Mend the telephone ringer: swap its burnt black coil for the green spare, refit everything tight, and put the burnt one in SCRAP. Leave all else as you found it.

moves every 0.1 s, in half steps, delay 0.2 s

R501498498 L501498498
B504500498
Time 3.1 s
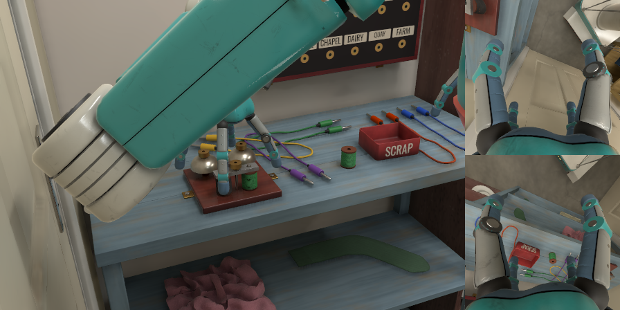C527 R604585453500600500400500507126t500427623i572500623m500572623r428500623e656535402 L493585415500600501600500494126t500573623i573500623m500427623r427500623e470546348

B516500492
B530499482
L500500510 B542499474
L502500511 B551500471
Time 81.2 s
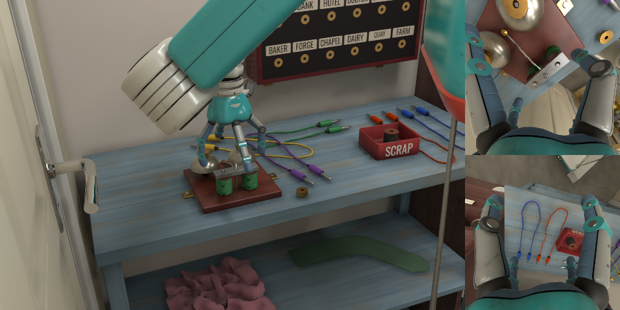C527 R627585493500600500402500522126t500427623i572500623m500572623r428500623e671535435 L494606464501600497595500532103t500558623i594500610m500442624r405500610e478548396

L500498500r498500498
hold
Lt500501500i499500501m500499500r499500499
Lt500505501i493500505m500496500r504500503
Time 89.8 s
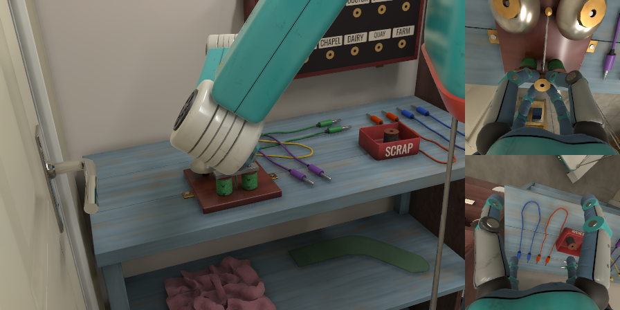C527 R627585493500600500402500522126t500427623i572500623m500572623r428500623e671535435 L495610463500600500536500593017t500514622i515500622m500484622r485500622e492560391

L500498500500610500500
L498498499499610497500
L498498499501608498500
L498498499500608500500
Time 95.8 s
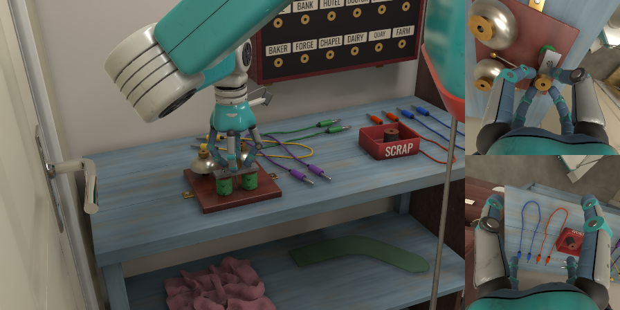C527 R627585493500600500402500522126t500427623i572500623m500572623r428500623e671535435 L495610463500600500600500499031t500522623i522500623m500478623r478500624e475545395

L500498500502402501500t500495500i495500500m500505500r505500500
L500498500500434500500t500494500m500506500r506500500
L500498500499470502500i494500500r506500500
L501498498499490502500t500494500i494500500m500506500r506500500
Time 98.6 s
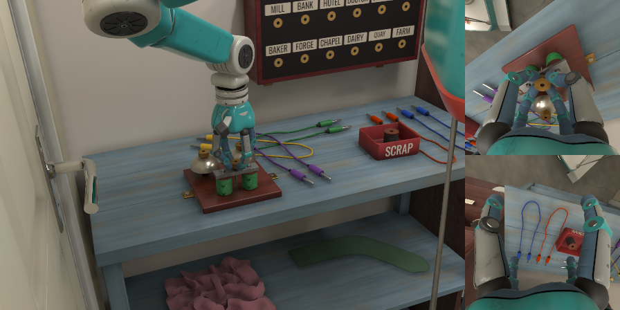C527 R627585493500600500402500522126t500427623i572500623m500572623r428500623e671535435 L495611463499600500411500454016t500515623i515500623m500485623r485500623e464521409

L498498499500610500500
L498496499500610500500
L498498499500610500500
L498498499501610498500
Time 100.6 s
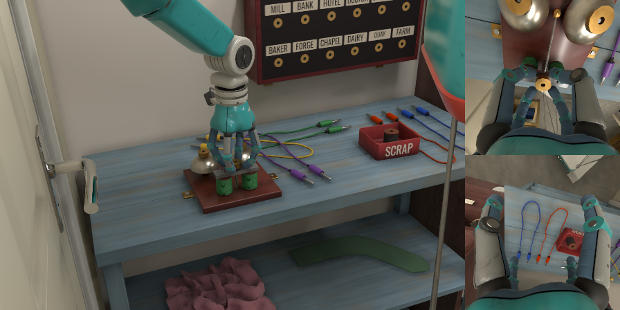C527 R627585493500600500402500522126t500427623i572500623m500572623r428500623e671535435 L495611463499600500518500598031t500522623i522500623m500478623r478500624e464509419

L500498500500390500500e500520483
L500498500500390500500
L499498497499390502500
L501498498501390503500
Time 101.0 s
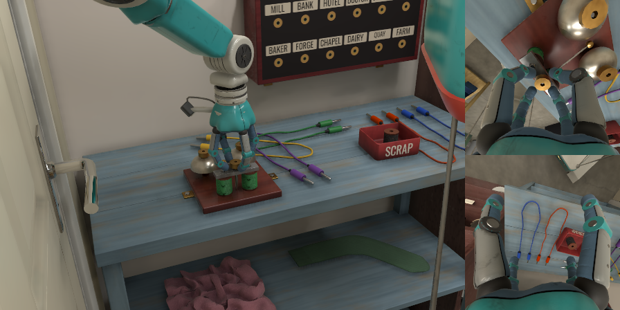C527 R627585493500600500402500522126t500427623i572500623m500572623r428500623e671535435 L495610463500600500440500580031t500522623i522500623m500477624r478500624e463512416

L500498500501390503500
L500498500500390500500
L499498497500390500500
L501498498500390500500
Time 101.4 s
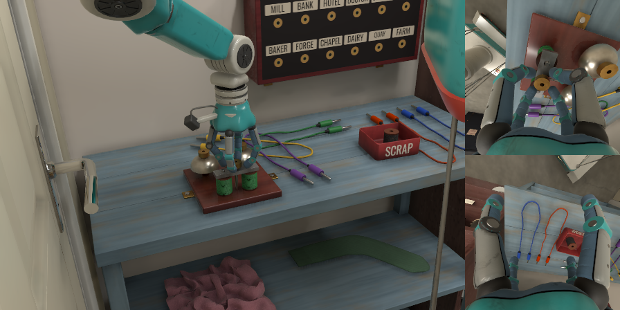C527 R627585493500600500402500522126t500427623i572500623m500572623r428500623e671535435 L495610463500600500400500509031t500522623i522500623m500477624r478500624e463516413

L501498498500390500500
L498498499499390502500
L500498500499390502500
L501498498499390502500e510538475
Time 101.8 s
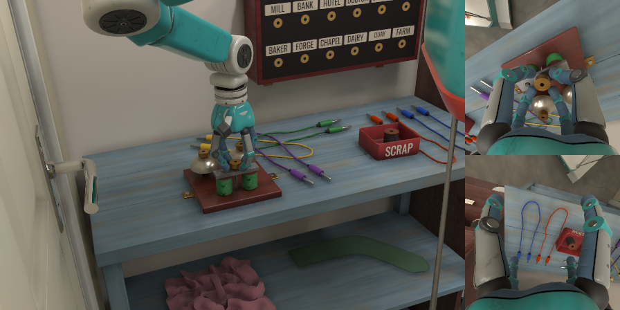C527 R627585493500600500402500522126t500427623i572500623m500572623r428500623e671535435 L495611463500600500427500432031t500522623i522500623m500477624r478500624e464520409

L501496498502390501500
L501498498502390501500
L500498500500392500500
L500498500499390502500
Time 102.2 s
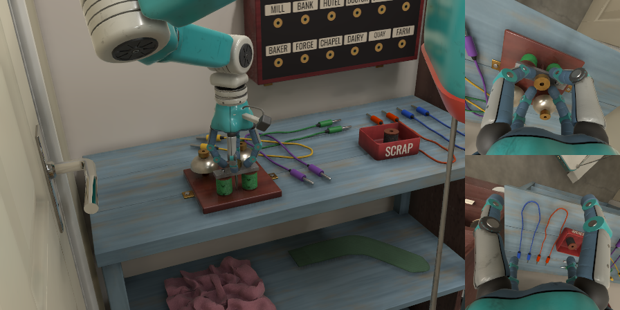C527 R627585493500600500402500522126t500427623i572500623m500572623r428500623e671535435 L495610463500600500502500400031t500522623i522500623m500477624r478500624e466527404

L500498500499390502500
L500498500500390500500
L499498497502390501500
L501498498501392503500
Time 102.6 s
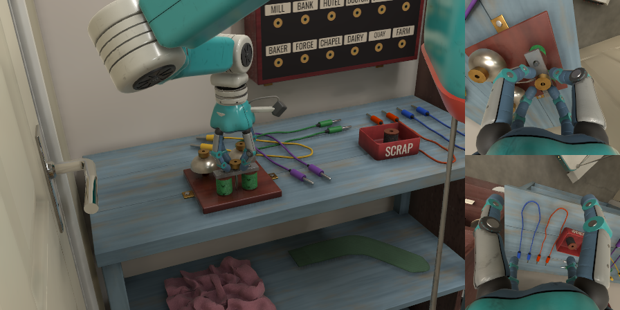C527 R627585493500600500402500522126t500427623i572500623m500572623r428500623e671535435 L495610463500600500575500434031t500522623i522500623m500477624r478500624e469535399

L500496500499392502500
L500496500500390500500
L500498500500390500500
L501498498499392502500t500499500i499500500m500502500r502500500e540542488
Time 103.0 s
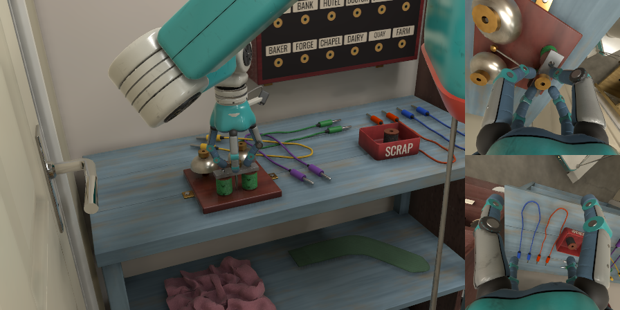C527 R627585493500600500402500522126t500427623i572500623m500572623r428500623e671535435 L495610463500600500600500501031t500522623i522500623m500477624r478500624e475545395

L500498500501412503500t500495500i495500500m500506500r506500500
L500498500502444501500
L501498498500472500500t500495500i495500500m500506500r506500500
Lt500495500i495500500m500506499r502500499
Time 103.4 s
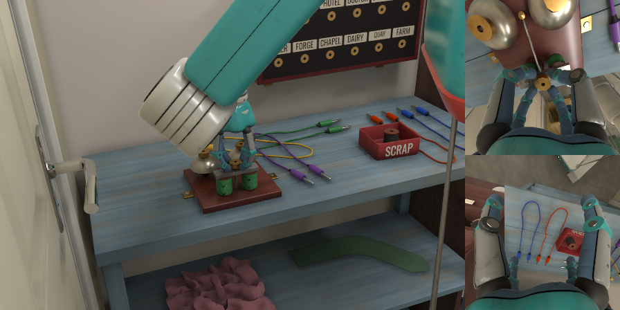C527 R627585493500600500402500522126t500427623i572500623m500572623r428500623e671535435 L495610463500600500567500574026t500520623i520500623m500480624r481500624e484554392

L500498500t500499500i495500500m500504499
Lt500495498i493500497m500508497r509500496
Lt500489494i485500492m500517491r519500491
L500498500500530500500t500487493i483500490m500519489r521500489
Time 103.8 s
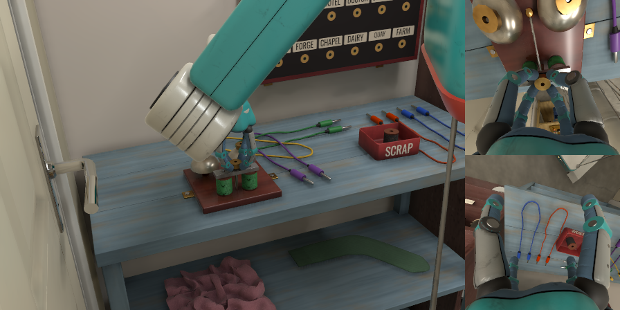C527 R627585493500600500402500522126t500427623i572500623m500572623r428500623e671535435 L495610463500600500561500579021t500517624i517500624m500483624r482500624e485555391

L500498500500574500500r519500490
L500498500501600498500t500489494e456456511
L500496500501608498500
L500496500501610498500i483500491m500518490r519500490
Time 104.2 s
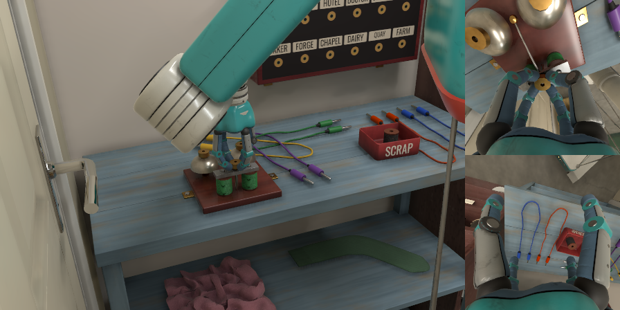C527 R627585493500600500402500522126t500427623i572500623m500572623r428500623e671535435 L495611463500600500586501552018t500515623i515500623m500484623r484500623e482552392

L500498500501610498500t500487493i481500489m500520488r521500488
L498498499501610498500t500486492i480500488m500522487r523500487
L498496499500610500500t500485491i479500487m500523486r524500486
L498496499500610500500i478500486
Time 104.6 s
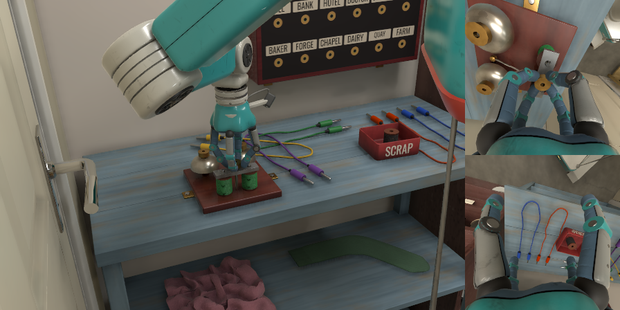C527 R627585493500600500402500522126t500427623i572500623m500572623r428500623e671535435 L495611463500600500596500471017t500516623i515500623m500485623r484500623e474542396

L498498499500610500500t500484491
L498496499501610498500
L498496499499608497500
L498498499500610500500
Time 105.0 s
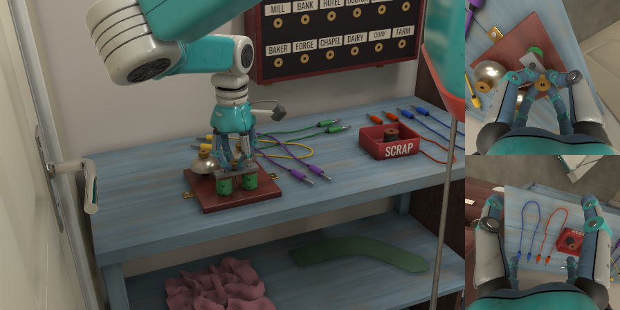C527 R627585493500600500402500522126t500427623i572500623m500572623r428500623e671535435 L495611463499600500542500409017t500515622i515500623m500485623r485500623e468533400

L498498499500610500500
L498496499500610500500
L498496499500610500500
L498498499501610498500
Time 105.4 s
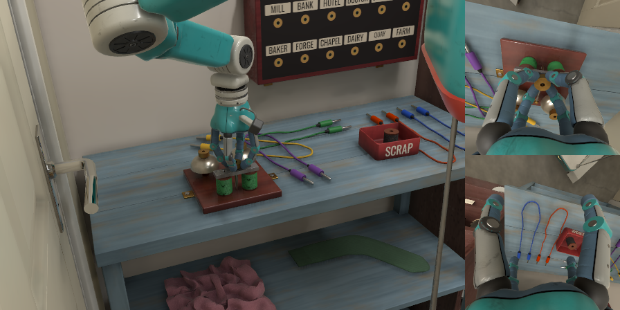C527 R627585493500600500402500522126t500427623i572500623m500572623r428500623e671535435 L495611463500600500461500408017t500515622i515500623m500485623r485500623e465526405

L498498499499608497500
L498498499500608500500
L498498499500610500500
L498496499500610500500
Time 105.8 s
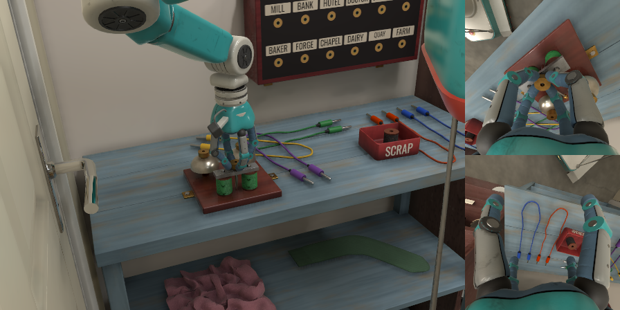C527 R627585493500600500402500522126t500427623i572500623m500572623r428500623e671535435 L495611463500600500406500467017t500515622i515500623m500485623r485500623e464519410

L498498499500610500500
L498498499500610500500
L498498499500610500500
L498498499500610500500
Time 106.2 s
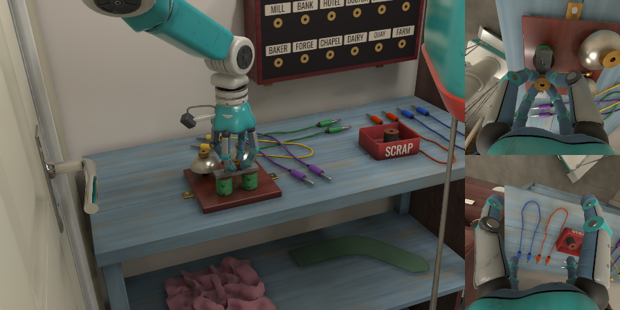C527 R627585493500600500402500522126t500427623i572500623m500572623r428500623e671535435 L495611463500600500412500548017t500515622i515500623m500485623r485500623e463515414

L498498499498610499500
L498498499498610499500
L498498499501610498500t500485492r523500487
L498498499501590498500t500493497i489500495m500511495r512500495
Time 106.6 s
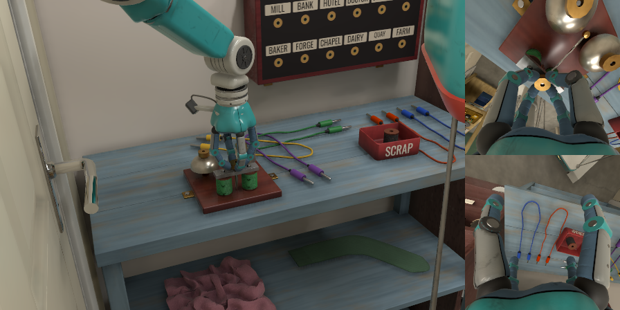C527 R627585493500600500402500522126t500427623i572500623m500572623r428500623e671535435 L495611463500600500477500597017t500515622i515500622m500485623r485500623e464511417

L498498499500560500500t500501500i500500501m500500501r501500500
L498498499500530500500t500502500i502500500m500498500r499500500
L498498499500510500500t500503500i503500500m500497500r498500500
Lt500503499i504500499m500497499r497500499
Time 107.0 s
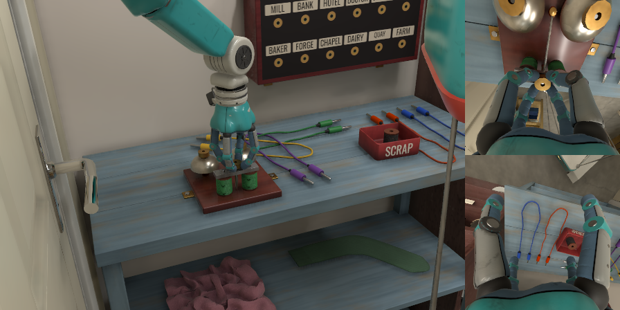C527 R627585493500600500402500522126t500427623i572500623m500572623r428500623e671535435 L495611463500600500534500594020t500517623i516500623m500484624r483500624e464509419

Lt500503499m500496499r497500499
Lt500502500r497500499
L501498498m500498500
L501498498500472500500i501500500m500498500r498500500
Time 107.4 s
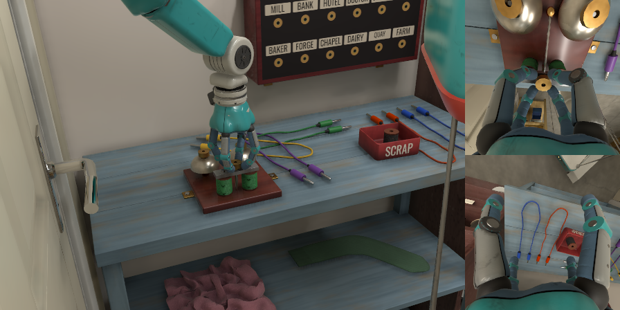C527 R627585493500600500402500522126t500427623i572500623m500572623r428500623e671535435 L495611463500600500536500593026t500520622i520500623m500480623r480500623e464509419

L501496498500426500500t500501500i501500500
L499496497502398501500i502500500
L499496497501392503500t500501500
L501496498499390502500
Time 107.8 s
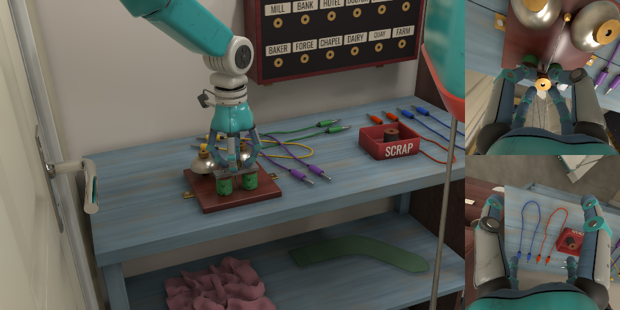C527 R627585493500600500402500522126t500427623i572500623m500572623r428500623e671535435 L495611463500600500500500600029t500521623i521500623m500478623r478500623e464510419

L501498498500390500500e500520483
L501498498500390500500
L498498499500390500500
L500498500499390502500
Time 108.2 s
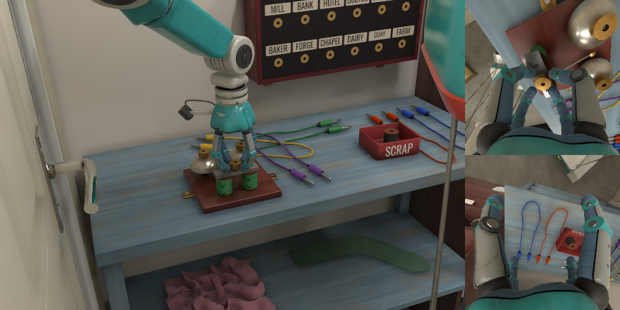C527 R627585493500600500402500522126t500427623i572500623m500572623r428500623e671535435 L495611463500600500426500567030t500522623i522500623m500478623r478500623e463512416

L500498500499390502500
L501498498502390501500
L499498497502390501500
L501498498500390500500
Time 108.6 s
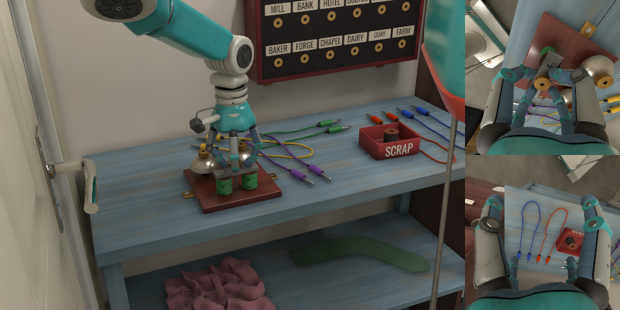C527 R627585493500600500402500522126t500427623i572500623m500572623r428500623e671535435 L495611463500600500401500490030t500522623i522500623m500478623r478500623e463516413

L500498500499390502500
L500498500499390502500
L500496500500390500500e507532476
L499498497500390500500
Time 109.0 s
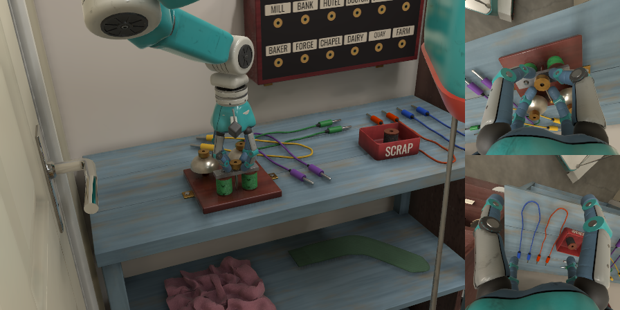C527 R627585493500600500402500522126t500427623i572500623m500572623r428500623e671535435 L495611463500600500441500419030t500522623i522500623m500478623r478500623e464521409

L499498497500392500500
L500496500501392503500
L500498500499390502500
L500498500500390500500
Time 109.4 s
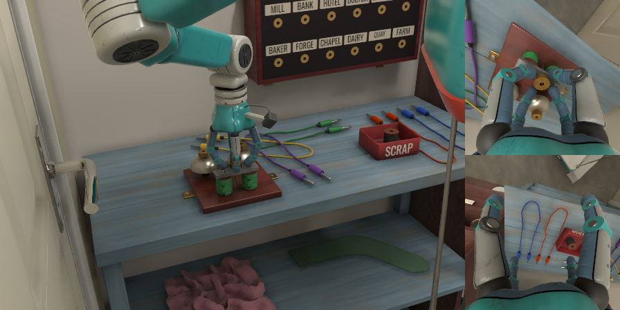C527 R627585493500600500402500522126t500427623i572500623m500572623r428500623e671535435 L495610463500600500520500402030t500522623i522500623m500478623r478500623e466528403

L501498498500390500500
L501498498499390502500
L501498498501390503500
L500498500501390503500
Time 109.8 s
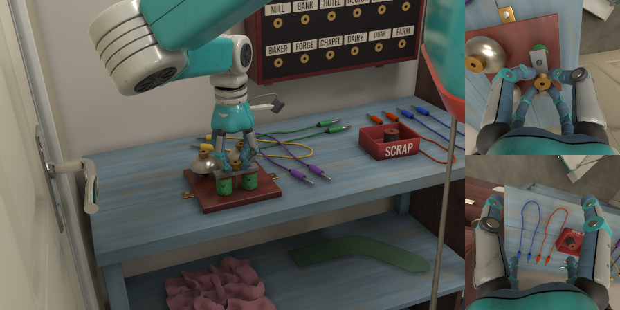C527 R627585493500600500402500522126t500427623i572500623m500572623r428500623e671535435 L495611463500600500587499450030t500522623i522500623m500478623r478500623e469536399

L500498500500392500500
L500496500500390500500
L501498498499390502500
L501498498499412502500t500496500i496500500m500504500r505500500
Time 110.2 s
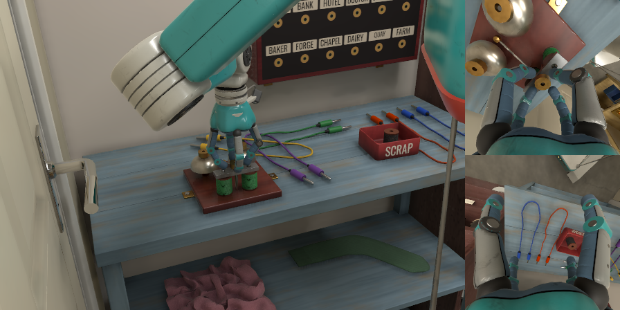C527 R627585493500600500402500522126t500427623i572500623m500572623r428500623e671535435 L495611463500600500595500531030t500522623i522500623m500478623r478500623e476546394

L500500500500446500500
L500500500502474501500
Lt500496500i496500500m500504500r505500500
Lt500496500i496500500m500504500r505500500
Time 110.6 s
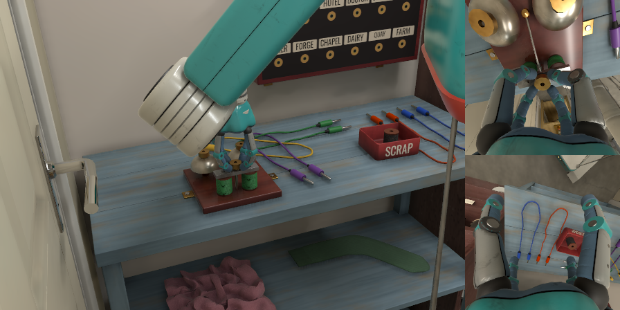C527 R627585493500600500402500522126t500427623i572500623m500572623r428500623e671535435 L495611463500600500564500577024t500518623i520500623m500481623r481500623e483554392

L500496500500500500500r501500500
Lt500499500i499500500m500501500r502500499
Lt500493496i490500495m500511495r512500494
L498498499500530500500t500484490i477500486m500524485r526500484
L498498499500574500500t500475483i466500474m500535473r536500472
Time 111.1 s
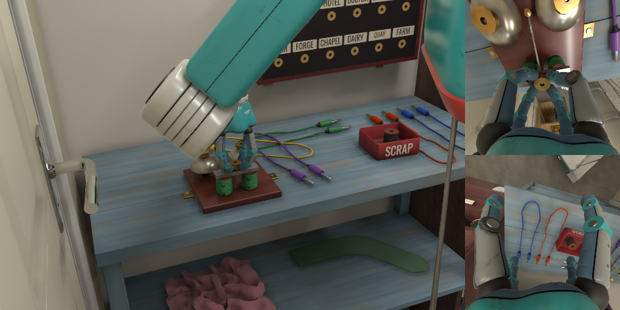C527 R627585493500600500402500522126t500427623i572500623m500572623r428500623e671535435 L495611463500600500562500578021t500517623i517500623m500482624r483500624e484554392

L498496499500602500500t500476483r535500472
L498496499501610498500t500475482i466500473m500535472r536500470e457450517
L498496499501610498500t500474481i465500471m500535470r537500468
L498496499501610498500
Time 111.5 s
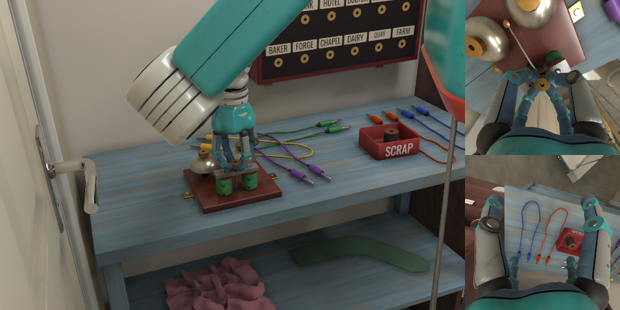C527 R627585493500600500402500522126t500427623i572500623m500572623r428500623e671535435 L495611463500600500591501541016t500514622i515500622m500485622r485500622e479549393

L498496499500610500500
L498496499500610500500
L498496499501610498500
L498494499501610498500
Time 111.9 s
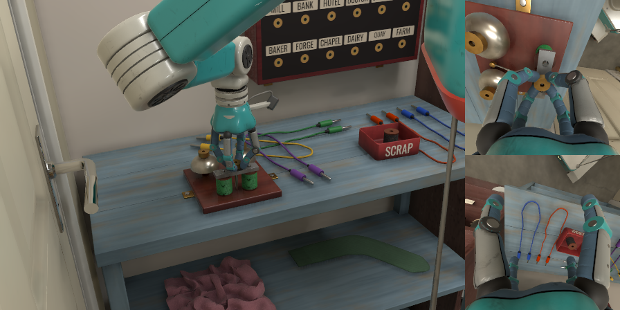C527 R627585493500600500402500522126t500427623i572500623m500572623r428500623e671535435 L495611463500600500592500460016t500514622i515500622m500485622r486500622e471539397

L500494500500610500500
L500496500500610500500
L500496500501610498500t500477484i468500475m500533475r534500473
L498494499499610497500t500479487i471500479m500530479r531500477
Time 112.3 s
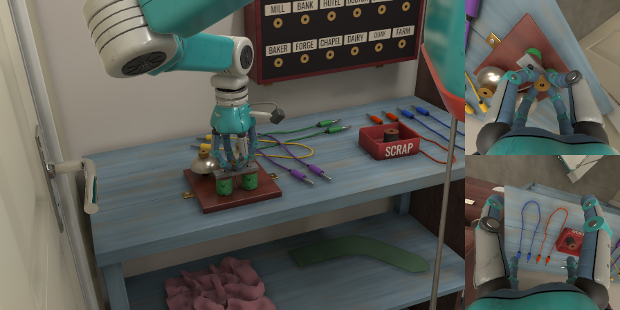C527 R627585493500600500402500522126t500427623i572500623m500572623r428500623e671535435 L495611463500600500531500405016t500514622i515500622m500485622r486500622e467530402

L499494497498610499500t500482489i474500482m500527482r528500481
L501496498500610500500
L499496497501610498500t500479486i470500478m500530477r531500476
L499496497501610498500t500480488i472500481m500528480r530500479
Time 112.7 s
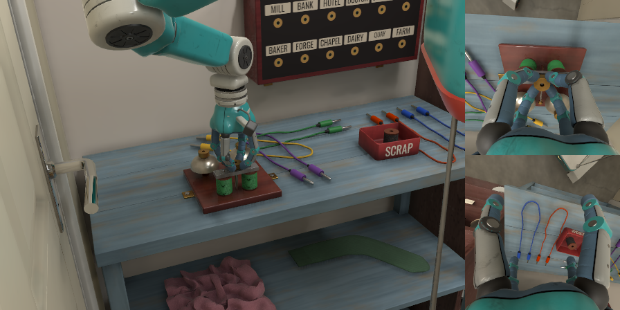C527 R627585493500600500402500522126t500427623i572500623m500572623r428500623e671535435 L495611463500600500450500413016t500514622i515500622m500485622r486500622e465523407

L499496497500610500500t500482488i474500482m500527481r528500480
L499496497500610500500t500479487i470500479m500530478r531500477
L499496497500610500500t500480487i472500480m500529479r530500478
L499494497500610500500t500482488i474500482m500527481r528500480
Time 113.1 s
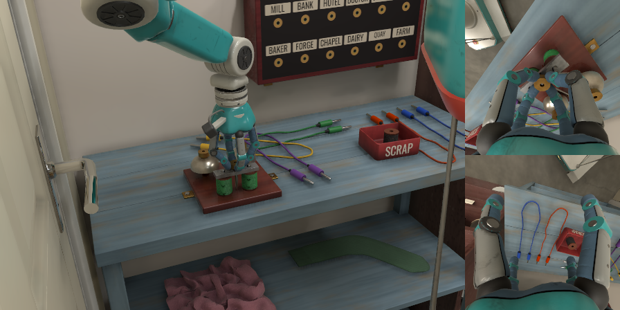C527 R627585493500600500402500522126t500427623i572500623m500572623r428500623e671535435 L495611463500600500402500479016t500514622i515500622m500485622r485500622e464518411

L499494497498610499500t500479487i470500479m500530478r531500477
L499496497498610499500t500477484i468500475m500533474r534500472
L499496497500610500500t500474481i465500470m500536469r537500468
L498494496501610498500
